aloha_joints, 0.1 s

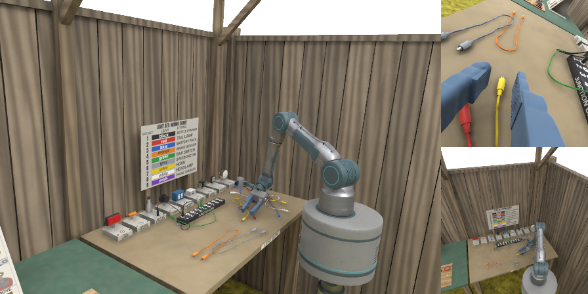R joints 28 60 108 63 71 3, 483 -2 892, 7 91 -41, 99 -2 13, 34. Torso joints 257. Base. Camera -196 1503 1619, 48 -85 -23, -87 -50 5
[0.482, 1.045, 1.886, 1.092, 1.239, 0.057, 0.37, 0.257, 0.000, 0.000, 0.000]

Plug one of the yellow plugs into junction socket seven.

[0.476, 1.051, 1.886, 1.095, 1.237, 0.053, 0.17, 0.257, 0.000, 0.000, 0.000]
